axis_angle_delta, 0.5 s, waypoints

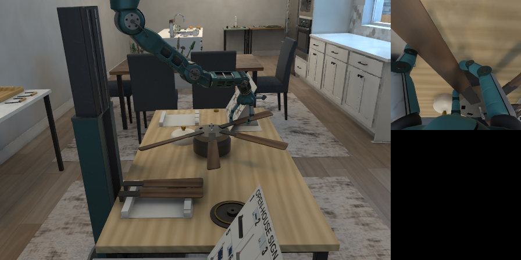R 578 271 135, 1 -2 -100, -48 -88 1, 105, tips 0 -88 151, 14 8 155, -67 39 153. Base. Camera 398 -1327 723, -5 93 -37, 100 4 -3

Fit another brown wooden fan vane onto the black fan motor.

position: 0.0 0.0 -1.0; rotation: -0.22 0.95 0.24 1.7; gripper: 8.9; thumb: 0.0 0.1 0.0; index: -1.1 -0.6 -0.5; middle: 0.3 -0.2 0.1
base: 0.0 0.0 0.0
